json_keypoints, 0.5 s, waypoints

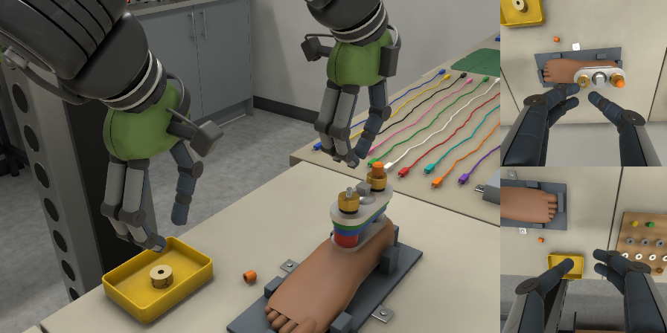R 528 -265 192, 0 0 -100, 15 -99 0, 28, tips 0 -23 146, 12 22 147, -12 23 146. L 612 -30 209, -1 -4 -100, 17 98 -4, 12, tips 0 15 146, 12 -14 146, -12 -14 146. Base. Camera 865 -500 464, -60 65 -47, 75 66 -4
{"right": {"points": [528.0, -264.9, 311.6, 524.5, -241.1, 191.6, 531.7, -288.9, 191.6], "thumb": [0.0, -23.1, 145.8], "index": [11.5, 22.1, 146.7], "middle": [-11.5, 22.6, 146.5]}, "left": {"points": [612.5, -25.8, 328.7, 614.5, -14.3, 208.2, 609.0, -45.8, 209.4], "thumb": [0.0, 15.2, 145.6], "index": [11.5, -13.9, 146.4], "middle": [-11.5, -13.7, 146.3]}, "base": [0.0, 0.0, 0.000]}

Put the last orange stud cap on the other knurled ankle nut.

{"right": {"points": [528.0, -264.9, 311.5, 524.6, -241.4, 191.5, 531.8, -288.7, 191.6], "thumb": [0.0, -22.7, 145.3], "index": [11.5, 22.0, 146.8], "middle": [-11.5, 21.9, 146.7]}, "left": {"points": [560.6, -28.5, 324.7, 581.2, -26.4, 204.1, 596.0, -70.3, 215.3], "thumb": [0.0, 23.2, 145.6], "index": [11.5, -22.0, 146.3], "middle": [-11.5, -21.8, 146.2]}, "base": [0.2, -0.1, 0.000]}
